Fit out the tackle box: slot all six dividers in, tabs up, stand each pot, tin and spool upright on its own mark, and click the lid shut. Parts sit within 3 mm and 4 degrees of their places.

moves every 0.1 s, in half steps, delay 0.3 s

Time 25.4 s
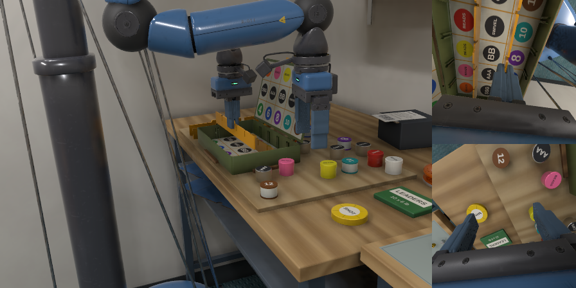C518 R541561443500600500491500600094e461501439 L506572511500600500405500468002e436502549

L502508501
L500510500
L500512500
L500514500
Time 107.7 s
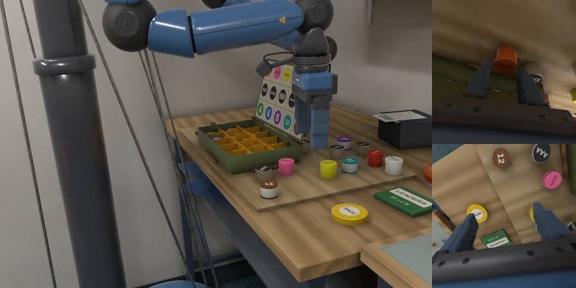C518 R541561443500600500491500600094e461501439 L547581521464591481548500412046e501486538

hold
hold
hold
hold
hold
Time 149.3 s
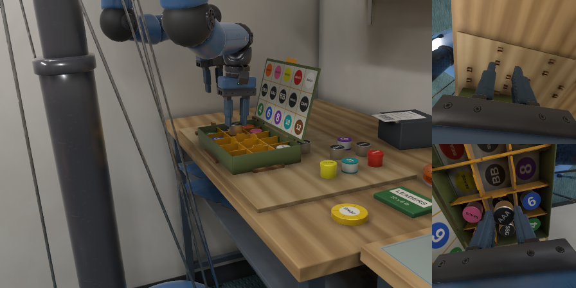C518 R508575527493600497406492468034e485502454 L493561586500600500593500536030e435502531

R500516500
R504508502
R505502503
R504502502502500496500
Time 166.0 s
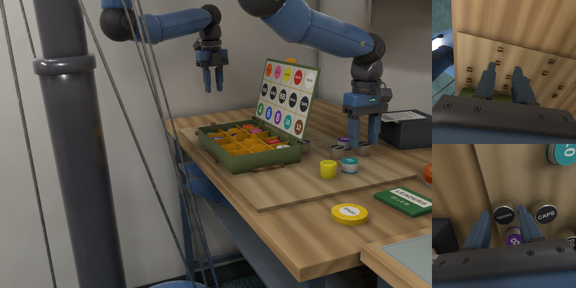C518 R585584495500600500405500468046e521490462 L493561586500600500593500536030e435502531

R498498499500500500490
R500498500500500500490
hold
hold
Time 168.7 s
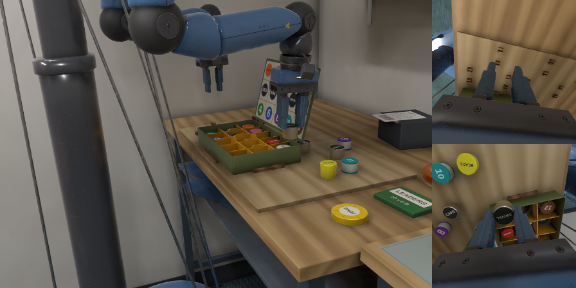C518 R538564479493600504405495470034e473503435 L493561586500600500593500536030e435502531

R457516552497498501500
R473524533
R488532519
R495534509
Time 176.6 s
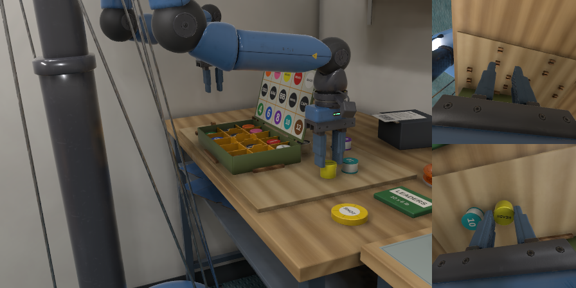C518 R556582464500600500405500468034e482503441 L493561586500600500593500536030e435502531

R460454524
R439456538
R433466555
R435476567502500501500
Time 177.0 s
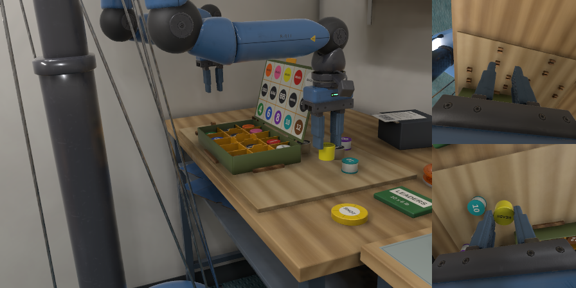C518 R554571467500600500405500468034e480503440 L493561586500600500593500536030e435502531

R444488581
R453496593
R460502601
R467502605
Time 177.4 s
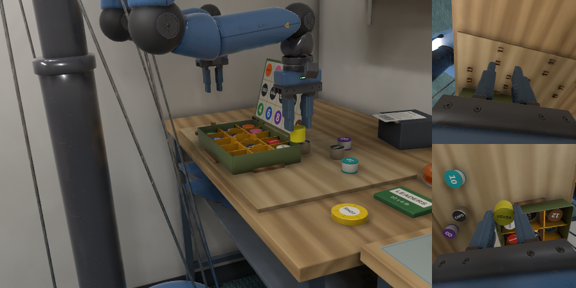C518 R540565479500600500405500468034e473503436 L493561586500600500593500536030e435502531

R472500605
R473500599
R478506581500498500500
R483514561
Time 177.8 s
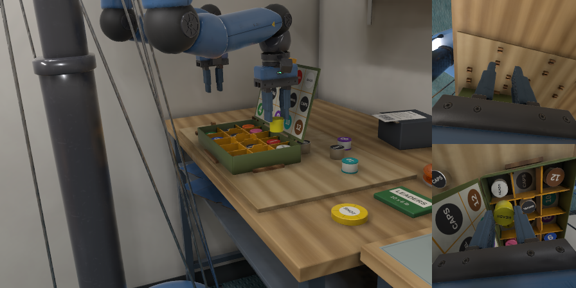C518 R531565501500600500405500468034e479503439 L493561586500600500593500536030e435502531

R489526537
R495536518
R499536506
R500532500
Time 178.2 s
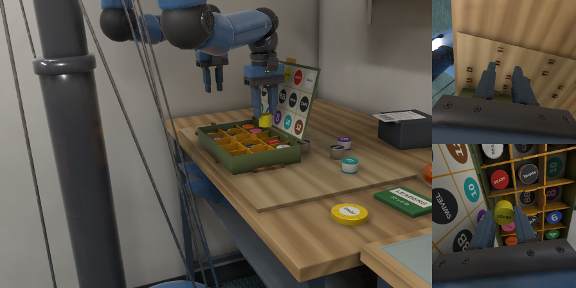C518 R527566516500600499405500467034e485503449 L493561586500600500593500536030e435502531

R500518500
R500506500
hold
hold
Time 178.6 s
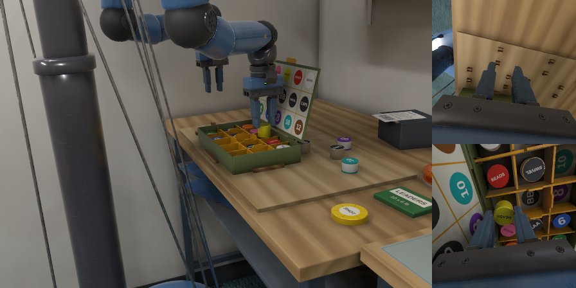C518 R526574518500600499405500467034e486502451 L493561586500600500593500536030e435502531

R501506498
R501512498
R500514500
R498514499
R500512500
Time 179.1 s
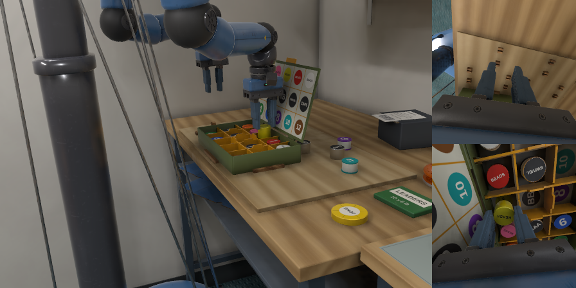C518 R527575518500600500405500467034e487502451 L493561586500600500593500536030e435502531

R500512500500500500509
R500510500
R500508500
hold
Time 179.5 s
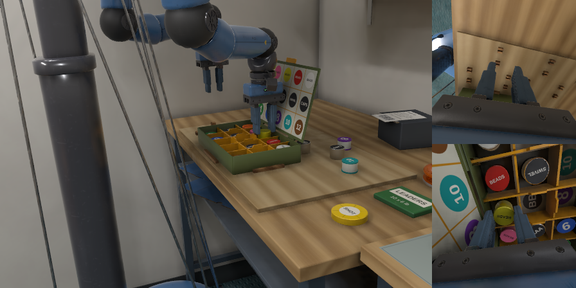C518 R527578518500600500405500467034e487502451 L493561586500600500593500536030e435502531

hold
hold
hold
hold
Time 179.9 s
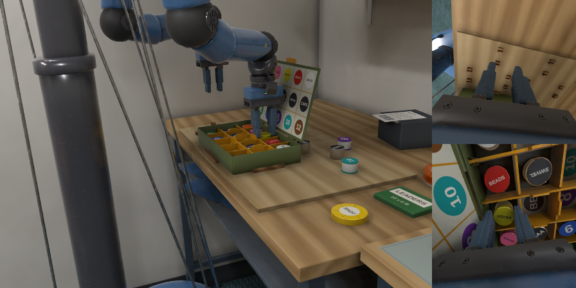C518 R527580518500600500405500467035e487502452 L493561586500600500593500536030e435502531

R500500500500500500510
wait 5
R498500499502500501491
hold
hold
hold
hold
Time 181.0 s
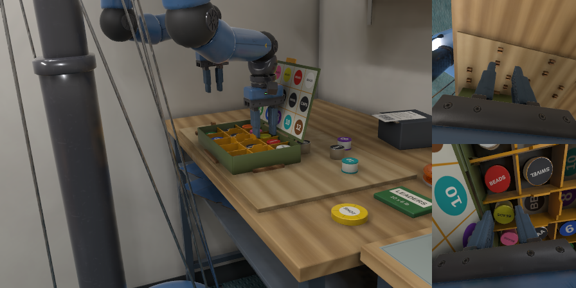C518 R527580518500600500405500467038e487502452 L493561586500600500593500536030e435502531

hold
R500490500
R500472500
R502462492
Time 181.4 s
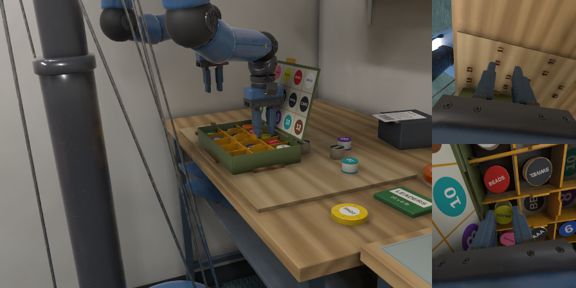C518 R526580518500600500405500467029e487502451 L493561586500600500593500536030e435502531

R504464480498500499500
R509472457
R515480429498502499500
R516486406
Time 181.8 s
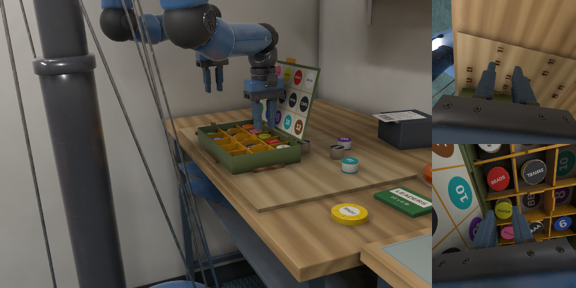C518 R527574517500600500405500467029e486502450 L493561586500600500593500536030e435502531

R517488396
R521488396498502499500
R527490399
R539494410498502499517
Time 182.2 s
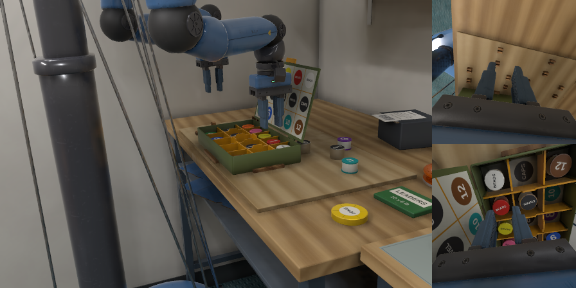C518 R530570500500600500405500468029e481503441 L493561586500600500593500536030e435502531

R554500424
R573508444
R588514463500498500500
R596516476
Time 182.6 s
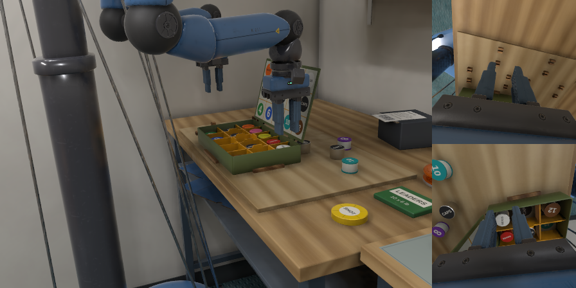C518 R537568479500600499405500470029e472503434 L493561586500600500593500536030e435502531

R601516484
R590516489500498500500
R566520492
R540526494
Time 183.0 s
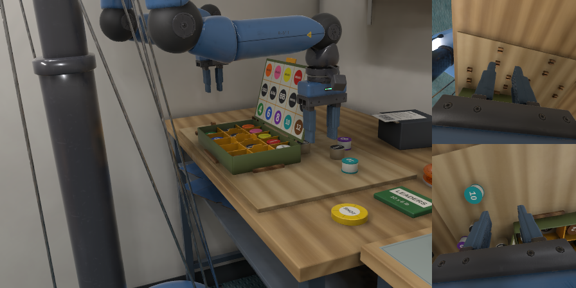C518 R556571472500600500405500469046e481503440 L493561586500600500593500536030e435502531

R517530498
R505524498
hold
hold
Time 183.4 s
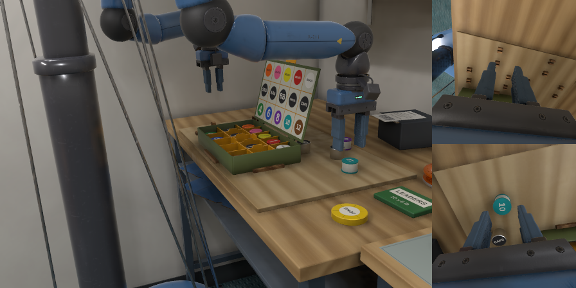C518 R569577470499600500405500468046e494502445 L493561586500600500593500536030e435502531

hold
hold
R500510500
R500520500
R502522501
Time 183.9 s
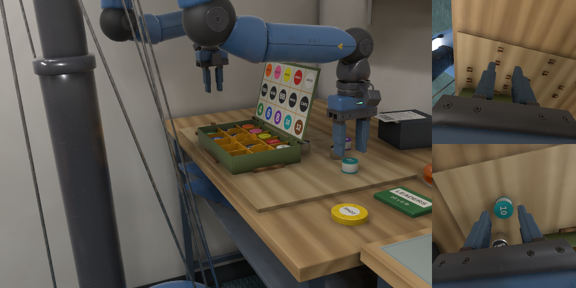C518 R569579470500600500405500468046e495502445 L493561586500600500593500536030e435502531

R502520501
R500512500
hold
hold
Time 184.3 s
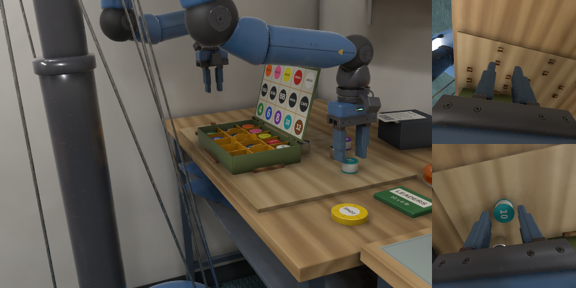C518 R570583470500600500405500468046e497501446 L493561586500600500593500536030e435502531

R498500499500500500460
R500500500500500500460
R500500500500500500460
R500498500500500500460
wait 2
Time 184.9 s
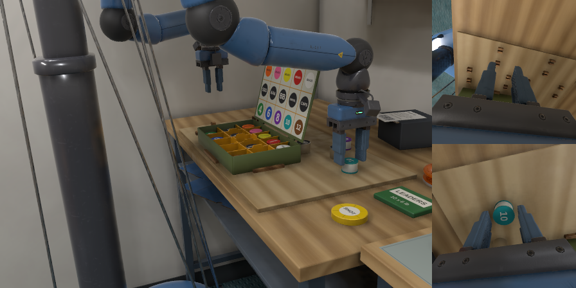C518 R569584470500600500405500468041e497501446 L493561586500600500593500536030e435502531

hold
hold
R500500500
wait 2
R500480500
R495460502
R480450503
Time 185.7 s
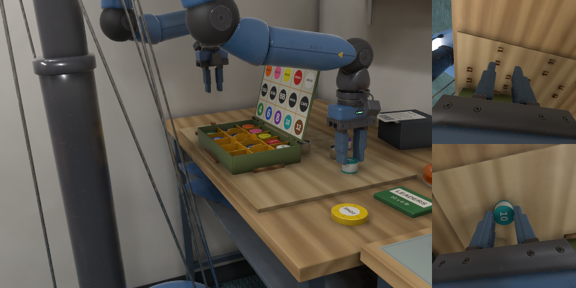C518 R569584470500600500405500468034e497501446 L493561586500600500593500536030e435502531

R463446505
R440448511
R419456516
R403472521502500501500
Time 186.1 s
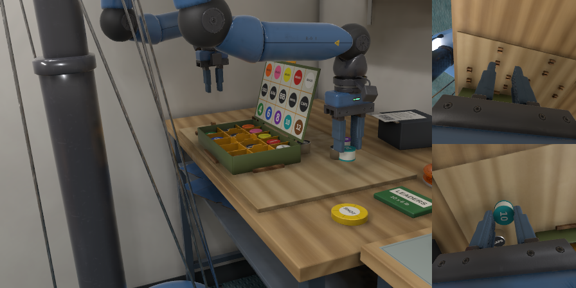C518 R568577470500600500405500468034e494502445 L493561586500600500593500536030e435502531

R396486526
R395494535
R399498541
R402500548
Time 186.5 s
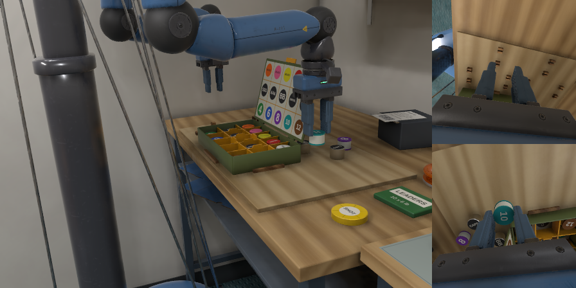C518 R548567474500600500405501468034e479503439 L493561586500600500593500536030e435502531

R406502550
R405502551
R406500550
R418502543
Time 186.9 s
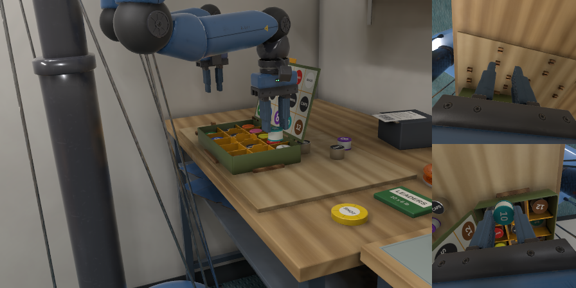C518 R527566483501600500405501468034e468502430 L493561586500600500593500536030e435502531

R436508536
R457520525
R476530515
R490534506
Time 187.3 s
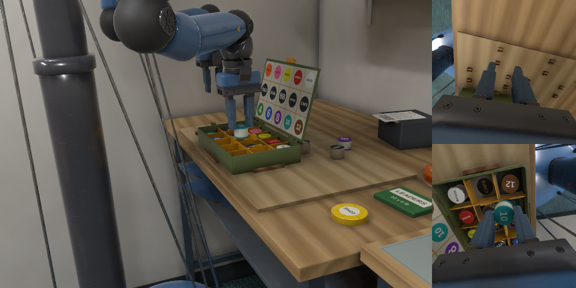C518 R508567493501600500405501468034e470501423 L493561586500600500593500536030e435502531

R496532503
R500520500
hold
R500500500498498499500
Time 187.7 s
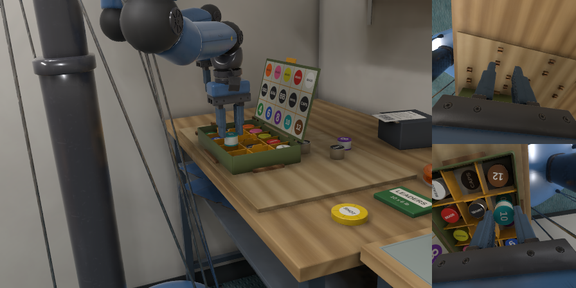C518 R503573496500600500405500468034e473501423 L493561586500600500593500536030e435502531

hold
R500498500500500500500
hold
R500500500
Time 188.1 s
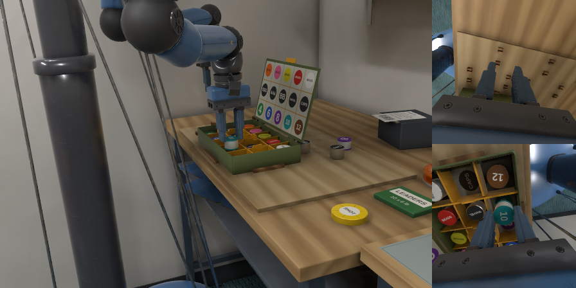C518 R503575496500600500405500468034e473501423 L493561586500600500593500536030e435502531

R500506500
R500512500
R500514500
R500514500
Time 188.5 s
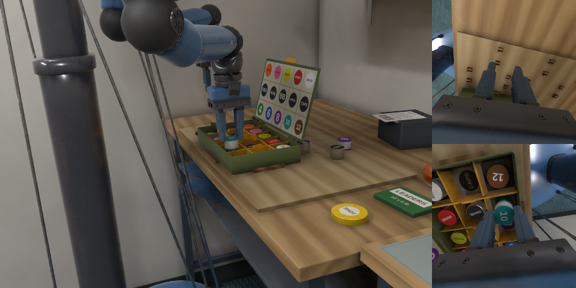C518 R503575496500600500405500468034e473501423 L493561586500600500593500536030e435502531

R500516500
R500518500500500500509
R500516500
R500514500
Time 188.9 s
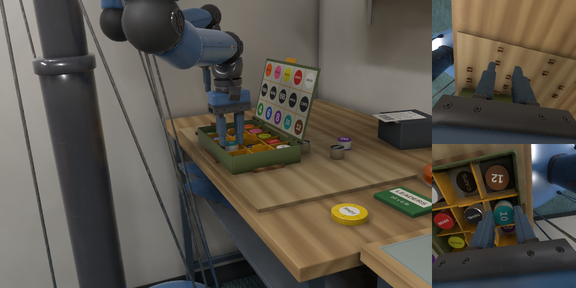C518 R503578496500600500405500468034e473501424 L493561586500600500593500536030e435502531

hold
R500502500
hold
hold
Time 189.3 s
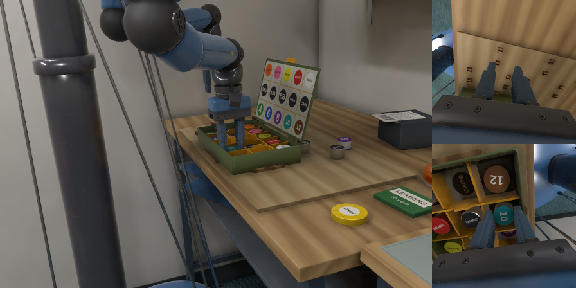C518 R503582496500600500405500468035e474502425 L493561586500600500593500536030e435502531

hold
hold
R500500500500500500510
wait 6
R500500500500500500491
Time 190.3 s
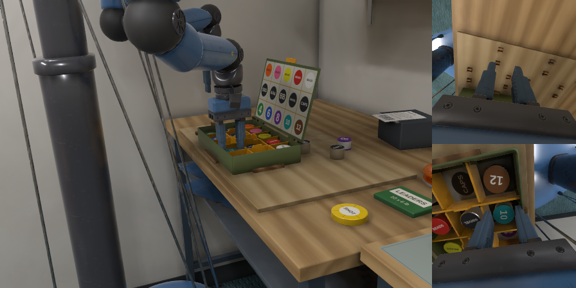C518 R503582496500600500405500468038e474502425 L493561586500600500593500536030e435502531

hold
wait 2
R500496500
R500482500
R500466500
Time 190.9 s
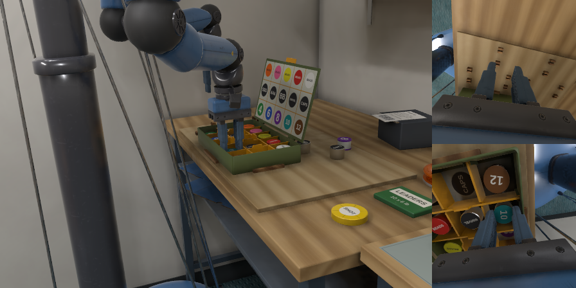C518 R503582496500600500405500468029e474502425 L493561586500600500593500536030e435502531

R505462496
R514466491
R534476482502500501500
R556484471504500502500
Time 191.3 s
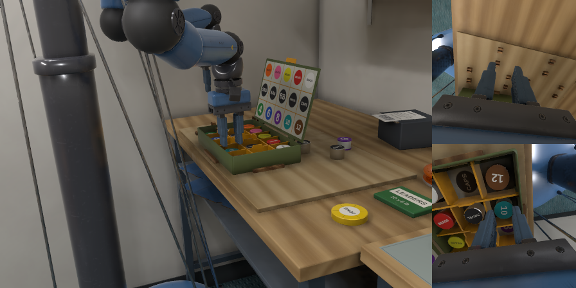C518 R504577496500600500405500468029e473501424 L493561586500600500593500536030e435502531

R572492461504502500500
R583500454504502500500
R588502449506502501500
R590502450506500501500
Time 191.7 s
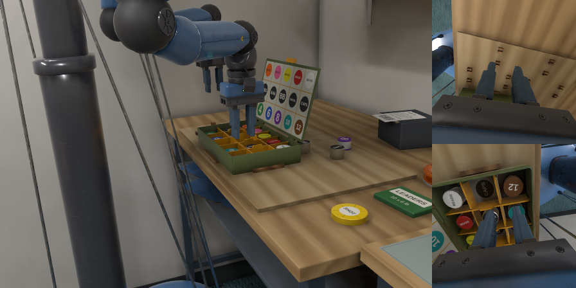C518 R513572491499600502405500468029e470501424 L493561586500600500593500536030e435502531

R592500454506500501500
R594500459504502500500
R598500473504500500500
R599502489
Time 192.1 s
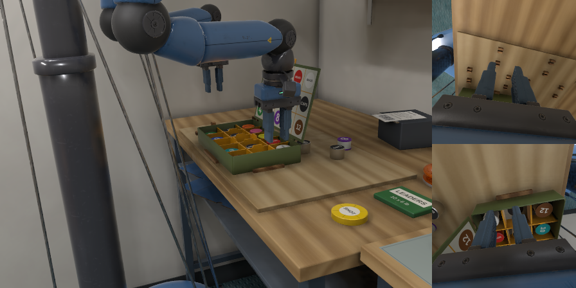C518 R532572480497600508405500469029e467502431 L493561586500600500593500536030e435502531

R597504509500500500500
R592504526500500500517
R582504546496498498500
R571504562495498497500
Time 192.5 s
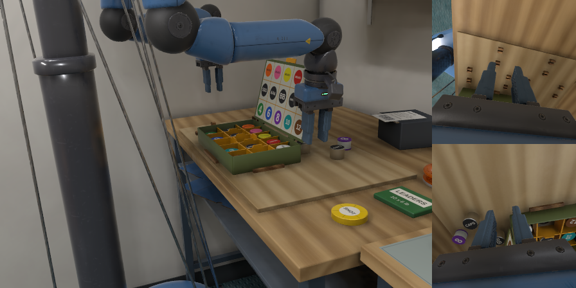C518 R553573476496599511405500469029e479503440 L493561586500600500593500536030e435502531

R560502579493500496500
R550500585493500496500
R539500584493500496500
R530500579492500498500
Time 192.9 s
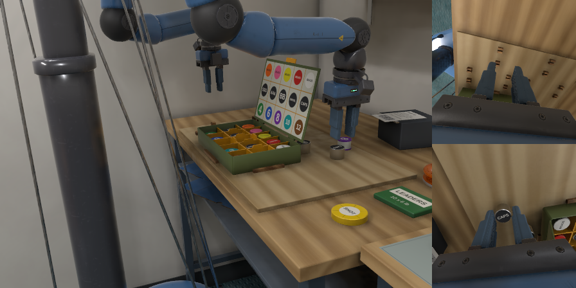C518 R571574487497600508405500468036e499501448 L493561586500600500593500536030e435502531

R519506562493500496500
R510514541495500497500
R501522519
R496522507
